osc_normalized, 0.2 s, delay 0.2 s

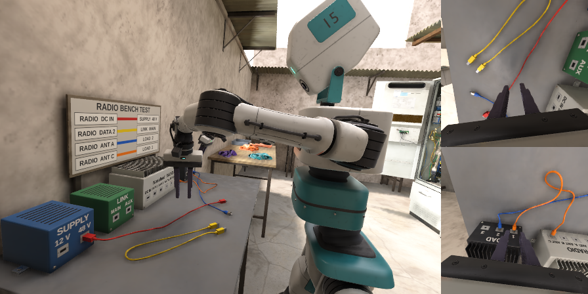R 641 -401 120, 40 0 -92, 1 100 0, 27. L 523 52 101, 2 -18 -98, 96 29 -3, 31. Base. Camera 230 774 397, 22 -96 -14, -97 -24 8

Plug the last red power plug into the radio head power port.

[0.000, 0.000, 0.000, 0.000, 0.000, 0.000, 0.57, -0.124, -0.275, -0.021, -0.058, 0.021, -0.337, 0.52, 0.000, 0.000, 0.000]
